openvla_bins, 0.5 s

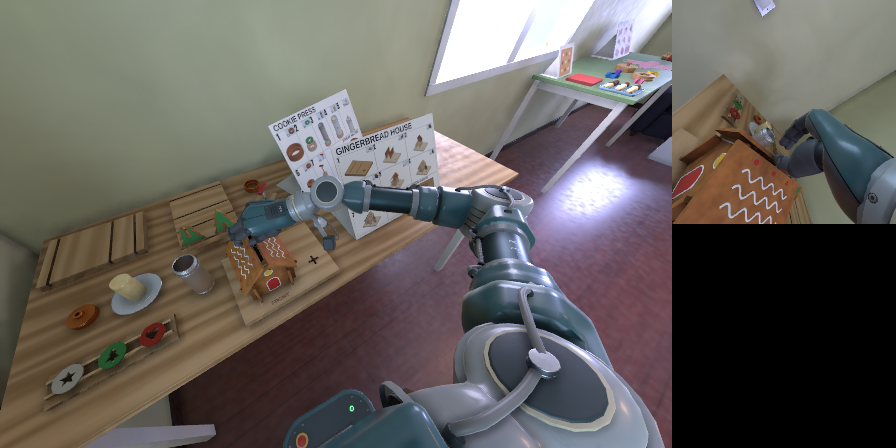R -205 42 525, -61 48 63, -72 -2 -69, 14, tips 14 36 124, 17 65 124, 4 66 127, -10 40 66, -21 39 59. Base. Head -26 49. Camera 600, 0 -66 -75

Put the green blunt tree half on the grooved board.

128 113 112 128 128 128 39 128 128 128 131 128 128 128 129 127 128 128 128 128 128 128 128 128 128 128 128
